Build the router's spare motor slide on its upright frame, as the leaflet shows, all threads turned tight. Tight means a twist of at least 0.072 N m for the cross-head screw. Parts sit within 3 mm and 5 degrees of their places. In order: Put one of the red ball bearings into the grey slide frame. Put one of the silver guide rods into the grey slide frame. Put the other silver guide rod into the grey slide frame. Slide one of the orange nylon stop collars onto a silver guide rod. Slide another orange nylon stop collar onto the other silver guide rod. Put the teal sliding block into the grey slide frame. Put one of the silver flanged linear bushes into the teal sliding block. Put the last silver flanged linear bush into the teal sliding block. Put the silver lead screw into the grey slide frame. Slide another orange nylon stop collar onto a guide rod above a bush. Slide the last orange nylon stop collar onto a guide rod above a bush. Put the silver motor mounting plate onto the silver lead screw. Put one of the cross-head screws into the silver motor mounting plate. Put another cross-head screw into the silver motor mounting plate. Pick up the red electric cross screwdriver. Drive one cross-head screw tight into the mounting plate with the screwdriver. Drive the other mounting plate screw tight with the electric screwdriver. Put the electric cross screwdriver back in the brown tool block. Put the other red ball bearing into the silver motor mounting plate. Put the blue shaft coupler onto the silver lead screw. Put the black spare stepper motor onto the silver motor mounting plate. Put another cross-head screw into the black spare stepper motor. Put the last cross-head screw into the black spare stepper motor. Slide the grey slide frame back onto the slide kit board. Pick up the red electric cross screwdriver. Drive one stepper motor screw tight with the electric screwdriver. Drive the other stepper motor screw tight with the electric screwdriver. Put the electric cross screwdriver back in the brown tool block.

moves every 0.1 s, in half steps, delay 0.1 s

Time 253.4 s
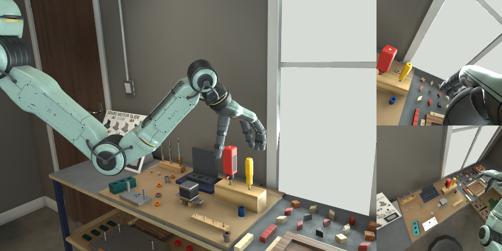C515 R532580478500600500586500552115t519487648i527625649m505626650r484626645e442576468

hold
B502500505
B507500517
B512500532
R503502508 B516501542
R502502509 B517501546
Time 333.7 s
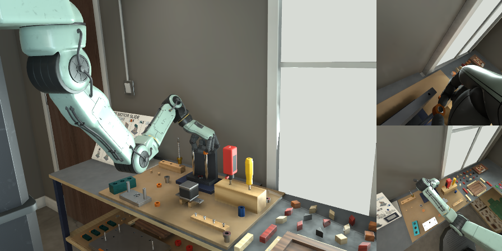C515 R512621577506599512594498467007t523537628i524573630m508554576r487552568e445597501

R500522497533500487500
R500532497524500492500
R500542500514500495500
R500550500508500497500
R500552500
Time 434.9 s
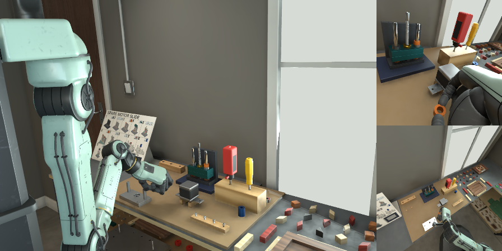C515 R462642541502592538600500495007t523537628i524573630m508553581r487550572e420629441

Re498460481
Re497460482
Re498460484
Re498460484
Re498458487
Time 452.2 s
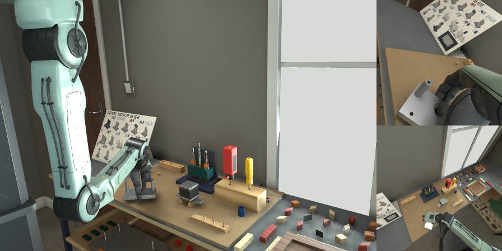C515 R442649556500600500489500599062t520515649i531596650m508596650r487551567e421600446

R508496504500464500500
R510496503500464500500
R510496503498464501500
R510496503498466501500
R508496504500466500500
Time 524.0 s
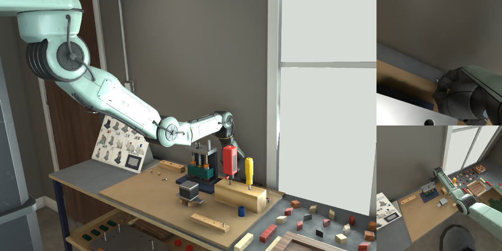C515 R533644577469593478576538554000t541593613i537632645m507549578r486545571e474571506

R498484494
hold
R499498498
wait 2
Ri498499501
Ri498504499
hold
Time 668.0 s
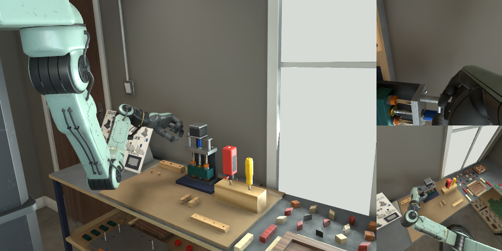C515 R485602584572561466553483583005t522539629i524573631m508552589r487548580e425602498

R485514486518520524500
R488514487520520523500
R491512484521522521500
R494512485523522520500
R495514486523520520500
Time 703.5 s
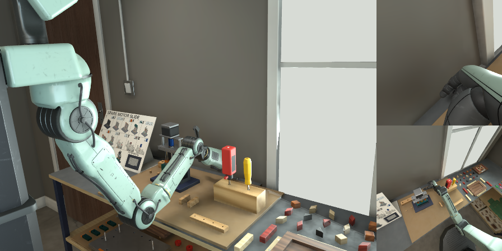C515 R522637598486561578597523499057t520505649i520610650m508553590r486548580e451632488

R528506497480510493500t500510494i500493500
R528506497480510493500t501511486i500491495
R528506497478510494500t502510482i500490489
R528504497476510495500i501490485
R526506498476510495500t501506494i502491486
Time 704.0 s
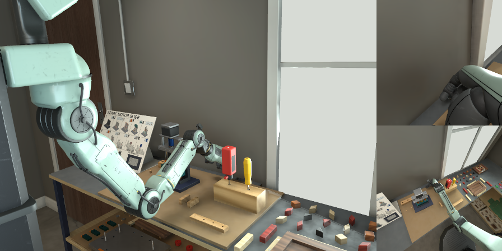C515 R530640596497576564598516487032t522522630i520594639m508553590r486548580e455626495

R527508499478512494500t500508499i502491492
R529506498479512496500t500510500i501491497
R529506498478512497500i501490500
R529508498476512498500i501490500
R527508499476512498500t501503500i501495500
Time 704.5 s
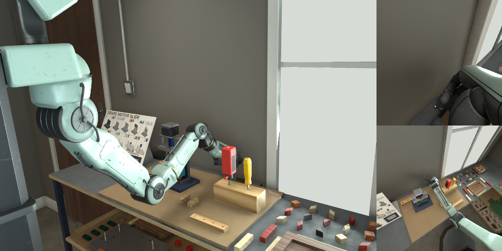C515 R538642595505587549596509475014t522533629i523580631m508553590r486548580e459620503

R526508498476512498500t501505499i501495499
R528508497479512499500t500497499
R526510498482512499500t500503497i501491496m500500497r500501497
R520512500484510499500t500499500i500499500m500499500r500501500
R514514499487506500500t500503501m500500501r500500501
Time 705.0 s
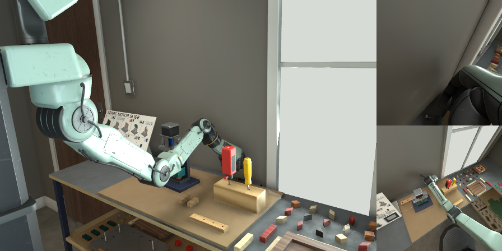C515 R546646594510595528593501462006t522536627i524570629m508552588r486549578e464607514

R509514498493504500500t500500501i500502502
R504512499497504500500t501506498i501495498m500500498r500500498
R502512499497502500500t500501500i500501500m500500501r501500500
R500514500t499501501m500500501r500500501
R500512500r500500501
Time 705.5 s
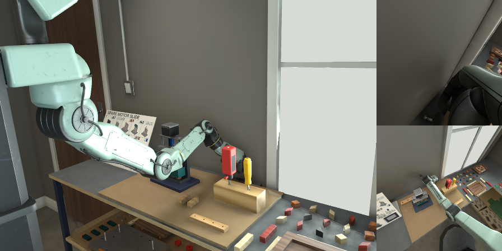C515 R547649594511597524592500460004t522539628i524572630m508552590r487548580e465604516

R500512500
R500512500
R500510500
R500506500
hold
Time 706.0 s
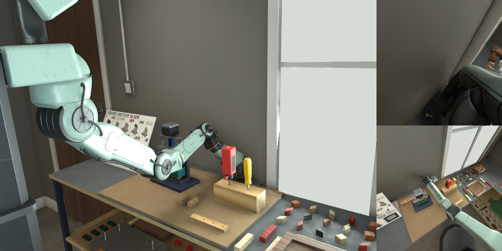C515 R547652594511597524592500460005t522539629i524574630m508552590r487549580e465605516

hold
R500500500
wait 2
R502508503498504501500
R503514508498508501500
R504516509498508501500
R505516506497508500500
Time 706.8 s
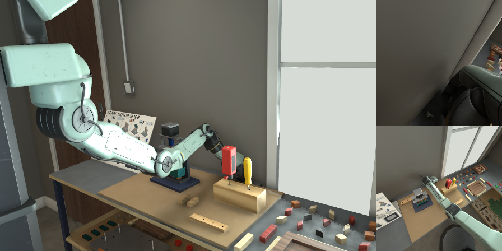C515 R548654594511597523590500457005t522539629i524574630m508552590r487549580e466602518

R504512505
R502510503498502501500
R501510502
R500510500
R500510500
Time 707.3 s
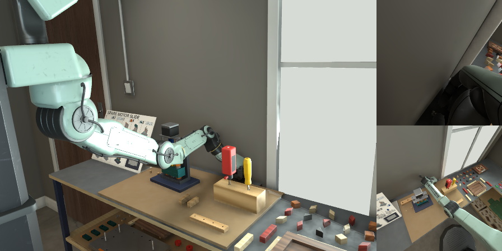C515 R549658596511597520589500454005t522539629i524574630m508552590r487549580e468596522

R500508500
R500506500
R500508500
hold
hold
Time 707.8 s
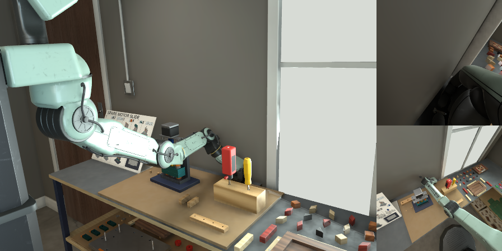C515 R548660596511597520589500454005t522539629i524574630m508552590r487549580e468596522

hold
Rt501505500i500497501
Rt500506500i500496501
Ri500495500
Rt500503500i501494500
Rt500503500i501494500
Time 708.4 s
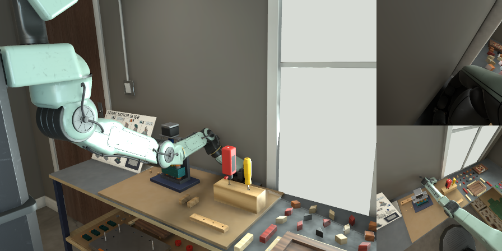C515 R548660596511597520589500454000t522545629i524569631m508552590r487549580e468596522

Rt500503500i500495500
Rt500504499i500496499
Rt500501498i500498498m500500499
Rt501503497i501496497m500500496r500500496
hold
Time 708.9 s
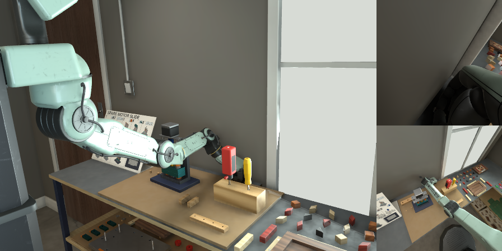C515 R548660596511597520589500454000t522546629i525565631m508552589r487549580e468596522

Rm500500496r500500496
Rt500503499m500500496r500500497
Rm500500496r500500497
Rm500500496r500500497
Ri500497499m500500496r500501497
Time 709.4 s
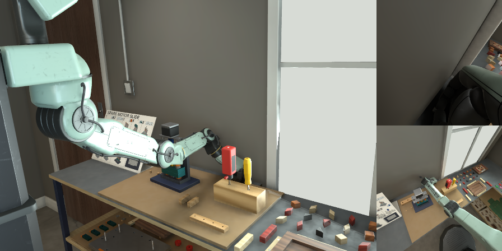C515 R548660596511597520589500454000t522547628i525564630m508553582r487549573e468596522

R500498500
R500496500
R500492500m500501499r500501498
R500486500
R499482498
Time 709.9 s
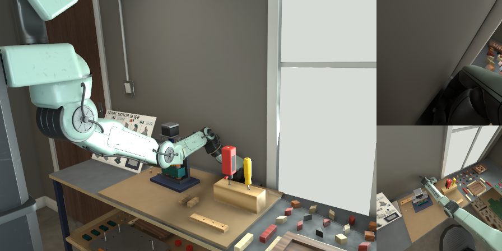C515 R548659596511597521589500454000t522547628i525563631m508553578r487550569e468596522

R498480497
R496482495
R496482495
R498486497
R499492498
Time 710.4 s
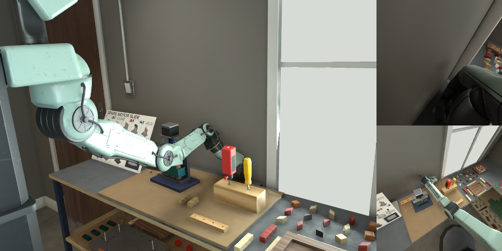C515 R548654595511597521589500454000t522547628i525563631m508554578r487551569e467598521

hold
hold
R500496497
R500490493
R498482487
R494472482502498499500
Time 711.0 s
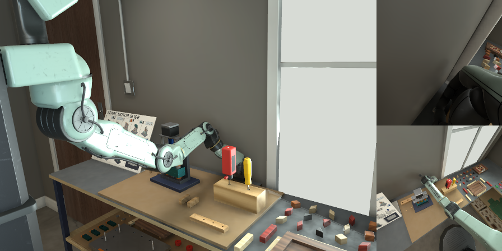C515 R548652594511597520589500454000t522547628i525563631m508554578r487551569e466601519

R489460478501496494500
R483450475502494489500
R476442475503490488500
R473440475504488485500
R473436475504486482500
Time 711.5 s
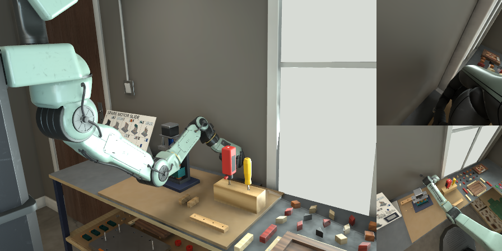C515 R544640588517596523591494458000t522547628i525563631m508554578r487551569e461611513

R472434473505484481500
R471430472505484481500
R471430472507484482500
R472430473507484482500
R472432473507484482500
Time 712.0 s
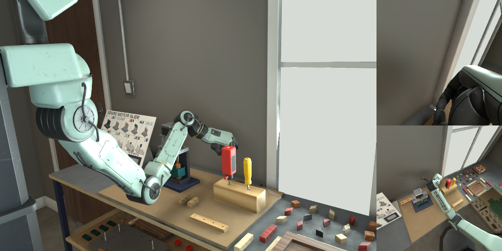C515 R536619580530589533594479473000t522547628i525563631m508554578r487551569e453623502

R472434473507484482500
R475438474508484484500i501497498
R480452480506488488500
R488468487504492492500
R494484495502496496500
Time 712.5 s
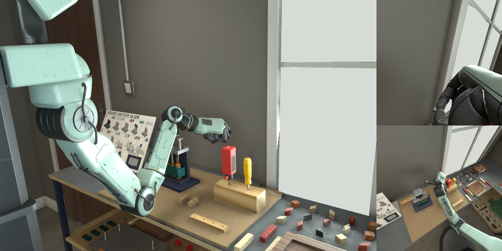C515 R530604574537583543593467483000t522547628i525563631m508554578r487551569e450628497

R499494498502498499500
hold
hold
hold
R496500501503496500500
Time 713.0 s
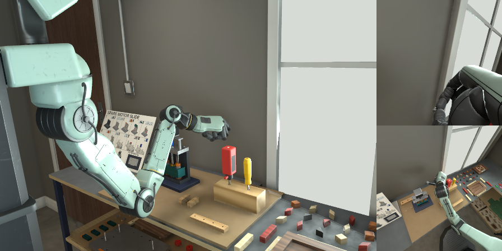C515 R529601573537581545593466485000t522547628i526563631m508554578r487551569e449628496

R491498502508492501500
R483496501514486502500
R476496501521480504500
R474496502525478506500
R471496502526476508500
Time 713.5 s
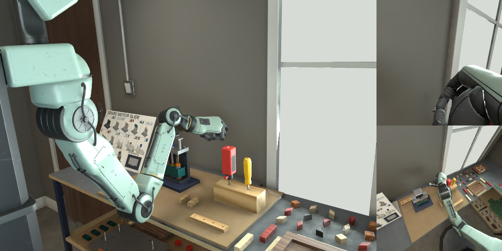C515 R524600574529575559595470492000t522547628i526563631m508554578r487551569e448632489

R470496503526476508500
R470496503527476509500
R470496503527476509500
R470496503527476509500
R471498505527478512500
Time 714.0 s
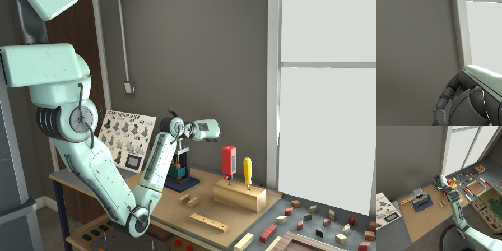C515 R515598576508559580597477508000t522547628i526563631m508554578r487551569e445637478

R471498505525478513500
R471496505525478513500
R471496505526478515500
R469498506526478515500
R468498507526478515500
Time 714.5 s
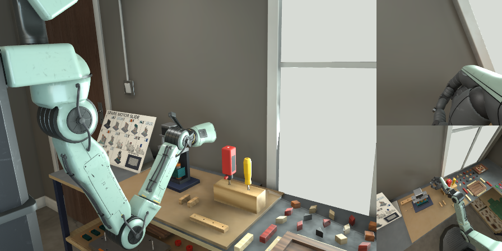C515 R506597578485540591597486522000t522547628i526563631m508554578r487551569e443640471

R469498509526480518500
R469498509525480519500
R468498507525480519500
R468498507523480520500
R467500510523480520500
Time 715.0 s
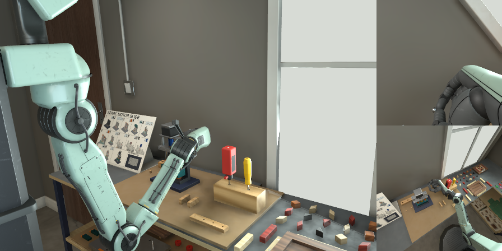C515 R496595580463513592592494538000t522547628i526563631m508554578r487551569e439642466

R466498511521482521500
R467504510519484521500
R470508510516486518500
R480514507511492512500
R491516504
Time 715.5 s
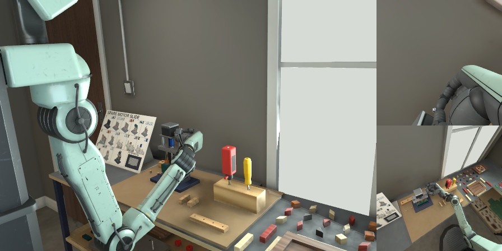C515 R486595583448486584585503553000t522547628i526563631m508554578r487551569e436643463

R495512504
R497508502
hold
hold
hold
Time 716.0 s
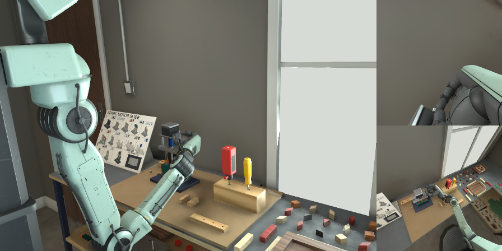C515 R485597584448485584585504553000t522547628i526563631m508554578r487551569e435643462

R499502498
R496504498
R496504498
R496504498
hold
R500504500
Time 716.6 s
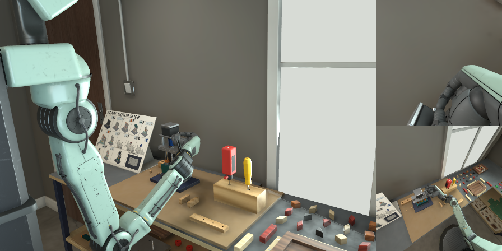C515 R484598583448485584585504553000t522547628i526563631m508554578r487551569e434643461

hold
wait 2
R500500500
R500504500
R500506500
R500504500
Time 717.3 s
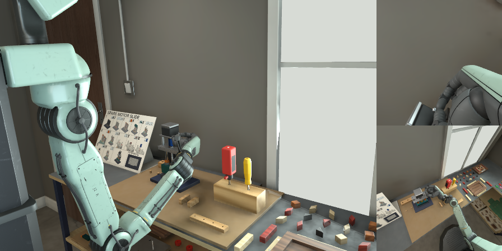C515 R484599583448485584585504553000t522547628i526563631m508554578r487551569e434643461

hold
Rt500501500r500500501
Ri500498498m500499502r500500502
Rm500499503r500499503
hold
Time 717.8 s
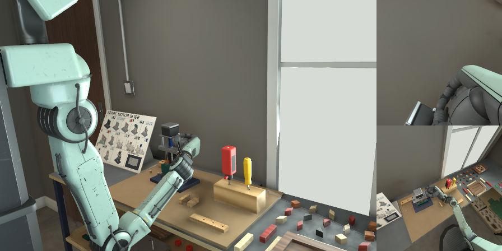C515 R484599583448485584585504553000t523547628i525563630m508553579r487550570e434643461

R500502500m500500502
hold
hold
hold
Ri500499499
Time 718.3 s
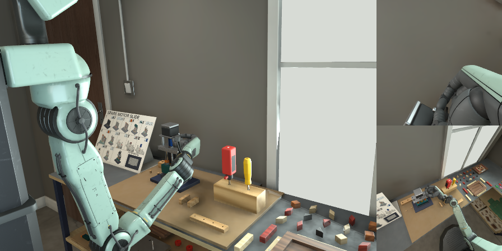C515 R484599583448485584585504553000t523547628i525563630m508553582r487550572e434643461

Rt499500500i500499500
Rt500499500i500501500
hold
Rt500498500i500502500
Rt500498500
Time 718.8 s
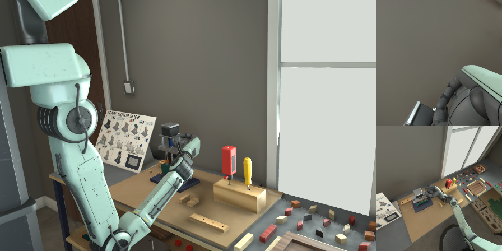C515 R484600583448485584585504553000t523546629i525564630m508553582r487550572e434643461

Rt499494500i499505500
Rt499490501i499508500m500500503r500499504
Rt499491501r500499505
Rt499493500r500499505
Rt500500499m500500503r500500504
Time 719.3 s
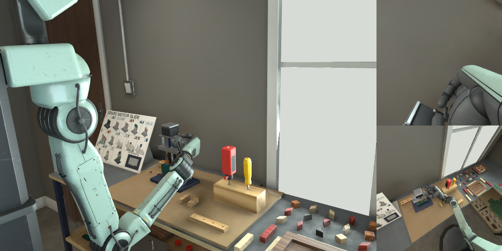C515 R484600583448485584585504553008t522536629i524573630m508553584r487548576e434643461

Rt500504499
Rt500504500m500500503
Rm500500503
hold
hold
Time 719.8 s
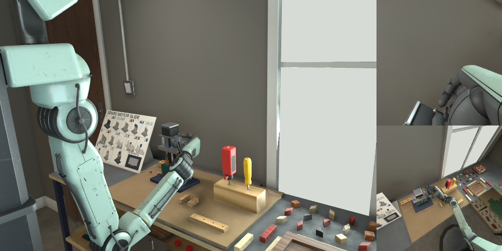C515 R484600583448485584585504553005t522538629i524573631m508552589r487549579e434643461

R503494498
R506486495496498498500
R505482496487494492500
R502480499478490487500
R501482502472488486500
R500484503471486485500
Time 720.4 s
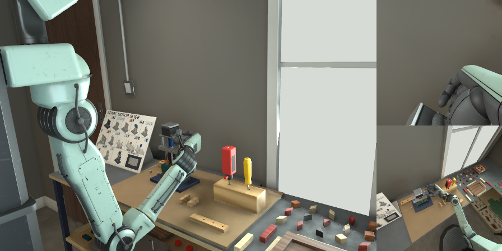C515 R485596583443499582582505557005t522538629i524573631m508552589r487549579e440641466

R501488504469486483500
R501492504470488480500
R499494506470488480500
R498496507471488482500
R498496507471488482500
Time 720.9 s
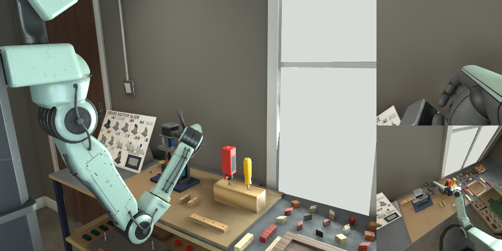C515 R484595583436531571576509565005t522539629i524573631m508552589r487549579e453635478

R498498507471486479500
R499498508471486479500
R497500510473488481500
R496504508478490484500
R496510508485492486500
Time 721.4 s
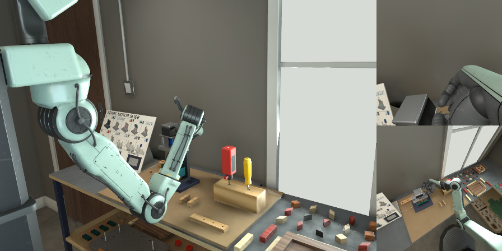C515 R484596585437558552570513570005t522539629i524573631m508552589r487549579e461626491

R495512506491496492500
R494510505
R497508502
hold
hold
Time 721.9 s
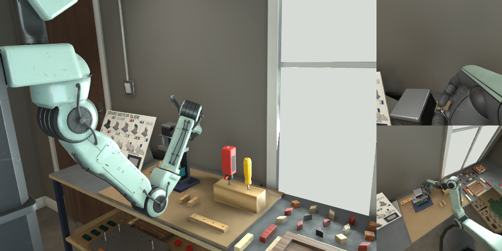C515 R483599586439564547569514571005t522539629i524573631m508552589r487549579e461626492

hold
R498500501
R498502501
R500502503
R500502503
hold
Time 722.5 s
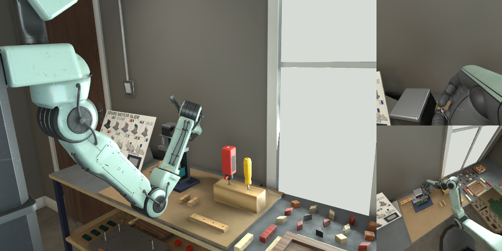C515 R483600586439564547569514571005t522539629i524573631m508552589r487549579e461626492

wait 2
Rt500503500i500497500
Rt500504500i500496500
Rt500504500
Rt500501499i500498499m500500499r500500499
Rt500499500i500499500m499500500r500500501
